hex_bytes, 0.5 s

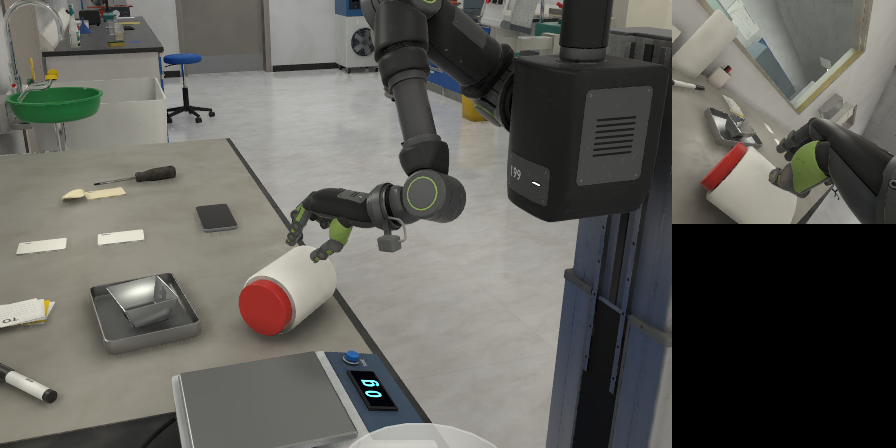R -46 393 953, -45 85 27, -75 -53 41, 24, tips 16 30 113, 26 70 114, 7 71 114, -12 47 63, -26 44 58. Camera 533, 0 35 94, 100 1 0

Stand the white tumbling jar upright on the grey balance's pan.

7E27B68137FB7FE7EFB67800800800800800800800800800800800800800800800
